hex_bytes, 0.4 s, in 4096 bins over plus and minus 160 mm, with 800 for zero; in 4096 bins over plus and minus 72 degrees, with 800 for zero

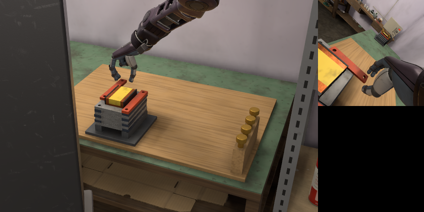R -95 590 1155, 0 100 0, -92 0 38, 31, tips 12 16 104, 20 60 106, 5 59 105, -8 35 50, -19 34 46. Base. Camera 700, 1 51 86, 100 -1 0

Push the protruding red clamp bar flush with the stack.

757706842800800800A5780081480480080080080080080080180480B7FA7FA813800800800
